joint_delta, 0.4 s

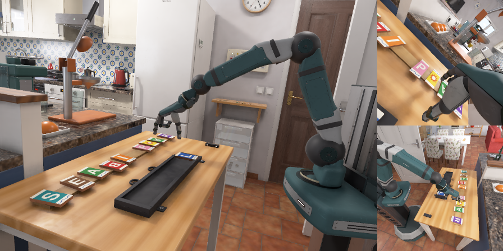R joints 17 15 106 22 -1, 603 -147 63, 0 -2 -100, 96 -27 0, 61, tips 15 -5 124, 15 98 125, 6 43 74. Torso joints 480. Camera 512 761 308, 1 -98 -22, -99 -3 10

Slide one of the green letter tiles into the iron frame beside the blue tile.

R536595375529433501t500500500i500500500m500500500
